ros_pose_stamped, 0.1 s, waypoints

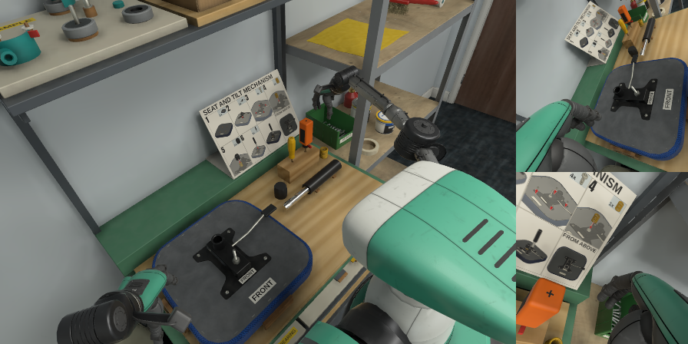R 655 -555 266, -1 -3 -100, 95 -31 0, 63, tips 15 8 125, 23 88 125, 6 85 125, -10 40 66, -21 39 59. L 343 338 418, 1 0 -100, -70 71 -1, 96, tips 15 12 123, 21 -106 124, 4 -106 125, -13 -107 122, -28 -104 102. Base. Camera -8 368 1027, 55 -46 -69, -69 -72 -8
right_pose: {position: {x: 0.6547, y: -0.5547, z: 0.2655}, orientation: {x: 0.809, y: 0.588, z: -0.012, w: 0.007}}
right_gripper: {position: 0.0634}
right_thumb: {thumb_x: 0.0153, thumb_y: 0.0077, thumb_z: 0.1246}
right_index: {index_x: 0.0234, index_y: 0.0875, index_z: 0.1254}
right_middle: {middle_x: 0.0065, middle_y: 0.0848, middle_z: 0.1253}
right_ring: {ring_x: -0.0099, ring_y: 0.0403, ring_z: 0.0661}
right_little: {little_x: -0.0215, little_y: 0.0386, little_z: 0.0594}
left_pose: {position: {x: 0.3427, y: 0.3380, z: 0.4183}, orientation: {x: -0.380, y: 0.925, z: -0.004, w: 0.004}}
left_gripper: {position: 0.0960}
left_thumb: {thumb_x: 0.0151, thumb_y: 0.0120, thumb_z: 0.1231}
left_index: {index_x: 0.0211, index_y: -0.1057, index_z: 0.1242}
left_middle: {middle_x: 0.0040, middle_y: -0.1062, middle_z: 0.1253}
left_ring: {ring_x: -0.0125, ring_y: -0.1069, ring_z: 0.1215}
left_little: {little_x: -0.0281, little_y: -0.1044, little_z: 0.1022}
base: {forward: 0.0000, left: 0.0000, turn_left: 0.000}

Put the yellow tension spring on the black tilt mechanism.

right_pose: {position: {x: 0.6491, y: -0.5674, z: 0.2452}, orientation: {x: 0.801, y: 0.599, z: -0.019, w: 0.015}}
right_gripper: {position: 0.0582}
right_thumb: {thumb_x: 0.0153, thumb_y: 0.0122, thumb_z: 0.1243}
right_index: {index_x: 0.0234, index_y: 0.0871, index_z: 0.1256}
right_middle: {middle_x: 0.0055, middle_y: 0.0888, middle_z: 0.1252}
right_ring: {ring_x: -0.0100, ring_y: 0.0405, ring_z: 0.0661}
right_little: {little_x: -0.0217, little_y: 0.0389, little_z: 0.0600}
left_pose: {position: {x: 0.3431, y: 0.3383, z: 0.4181}, orientation: {x: -0.380, y: 0.925, z: -0.003, w: 0.004}}
base: {forward: 0.0002, left: 0.0002, turn_left: 0.000}
